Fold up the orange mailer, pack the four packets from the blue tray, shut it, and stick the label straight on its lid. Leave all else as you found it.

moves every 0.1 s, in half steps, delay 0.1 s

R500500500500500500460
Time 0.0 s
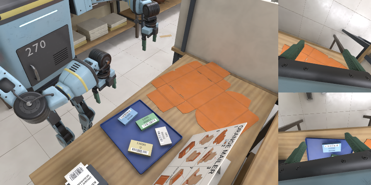C547 R462669405500600499556501583110e411624348 L520656497501600500555499583110e471598557

R510506476498500500460
R527514436494502501460
R539520410492502500460
R539520406492502498460
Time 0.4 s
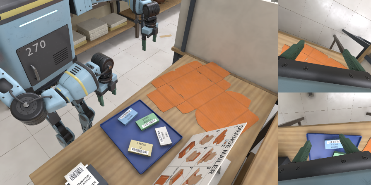C547 R466671396500600496556503582073e410623346 L520656497501600500555499583110e471598557

R539520406492504498460
R539518408492504500460
R539520408490502500463
R539524408490502498500e502484490
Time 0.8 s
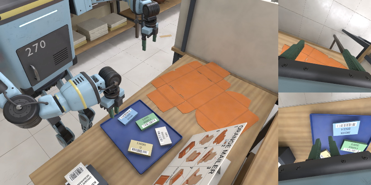C547 R475675375500600491558508581016e409620341 L520656497501600500555499583110e471598557

R536534412492502498500
R535546418
R526564438498500500500
R518576457498500500500
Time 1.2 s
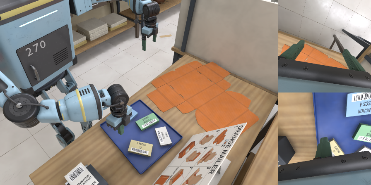C547 R483684356500599486560511580000e409619341 L520656497501600500555499583110e471598557

R512574476
R504558491
R502536500
hold
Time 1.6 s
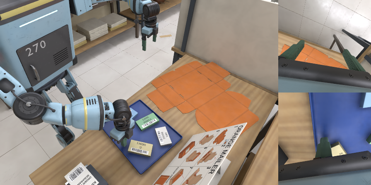C547 R485698351500599486560512579000e411624347 L520656497501600500555499583110e471598557

R500506502
hold
L500500500500500500460
R491504494 L501500488498500498460
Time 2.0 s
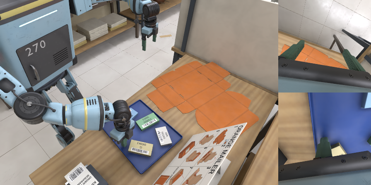C547 R485698351501599485559511580000e411624348 L520656497501600500555499583110e471598557

R478500479 L501500469497500495460
R463498463e467498454 L499498449494500492460
R454498451e457496445 L497498430492500488460
R449498445e451498446 L498498420491500486460
